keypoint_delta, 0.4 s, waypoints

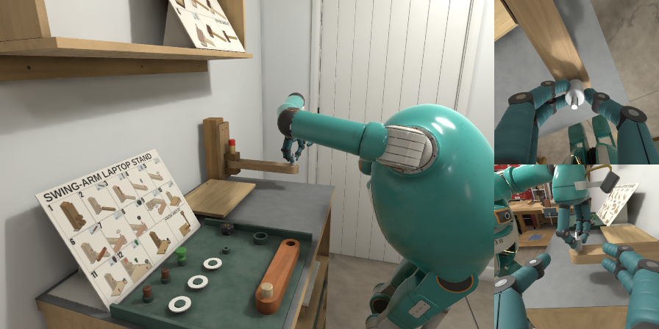R 224 333 1408, -34 17 -92, -94 0 35, 70, tips 0 -44 145, 12 42 147, -12 43 147. L 183 367 1295, -3 100 0, 79 2 62, 16, tips 0 17 144, 12 -16 146, -12 -16 146. Base. Camera 510, -1 29 96, 100 3 0

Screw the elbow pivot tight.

R500499500504500499496500502t500500500i500500500m500500500 L501500498492500472508500529t500490497i500507498m500508498 B500500500
